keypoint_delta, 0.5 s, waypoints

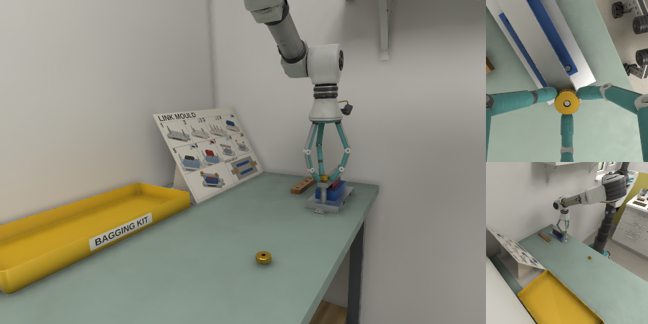R 208 216 752, 0 100 0, -2 0 -100, 28, tips 0 -20 199, 18 10 199, -18 10 199. Base. Camera 309, -1 22 98, 100 4 0

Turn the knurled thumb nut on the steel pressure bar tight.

R500500500449500475551500526t500497500i503502500m497502500 B500500500
